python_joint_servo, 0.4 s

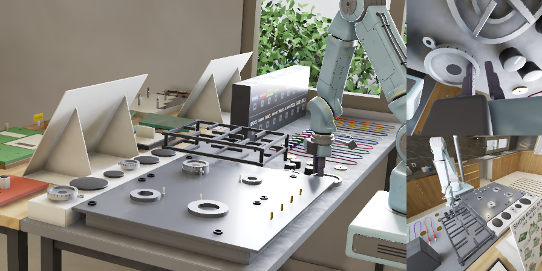R joints 29 33 -3 133 2 17 -87, 373 -195 29, -1 0 -100, 71 -71 -1, 18. Torso joints 516. Base. Camera -148 1700 585, 42 -88 -23, -90 -44 5
arm.servo_j([0.509, 0.581, -0.056, 2.316, 0.027, 0.293, -1.512])
arm.gripper.move(0.018)
torso.move(0.516)
base.move(0.000, 0.000, 0.000)

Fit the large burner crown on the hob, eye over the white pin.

arm.servo_j([0.515, 0.580, -0.049, 2.320, 0.028, 0.284, -1.516])
arm.gripper.move(0.000)
